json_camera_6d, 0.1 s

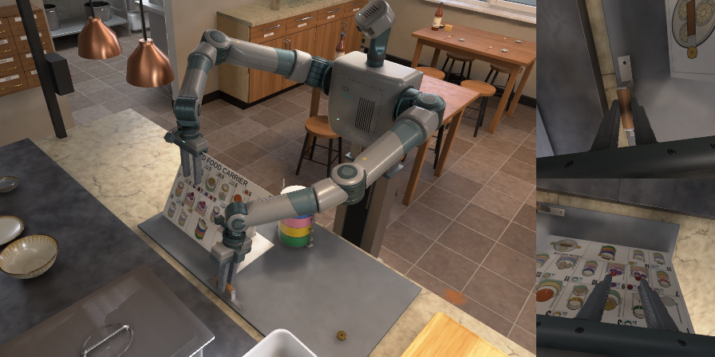R -262 -6 1438, -4 81 59, -73 -43 53, 49. L -135 336 1312, -18 87 45, 67 -22 70, 19. Base. Camera 1102, 4 -81 -59
{"right": {"position": [-0.262, -0.006, 1.438], "rotation": [-0.681, 0.405, -0.609, -0.730, -0.427, 0.533], "gripper": 0.049}, "left": {"position": [-0.135, 0.336, 1.312], "rotation": [-0.716, -0.433, 0.548, 0.674, -0.222, 0.704], "gripper": 0.019}, "base": [0.000, 0.000, 0.000]}

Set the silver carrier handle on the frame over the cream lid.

{"right": {"position": [-0.262, -0.006, 1.439], "rotation": [-0.682, 0.405, -0.609, -0.730, -0.427, 0.533], "gripper": 0.049}, "left": {"position": [-0.136, 0.336, 1.313], "rotation": [-0.716, -0.430, 0.551, 0.674, -0.220, 0.705], "gripper": 0.012}, "base": [0.000, 0.000, 0.000]}
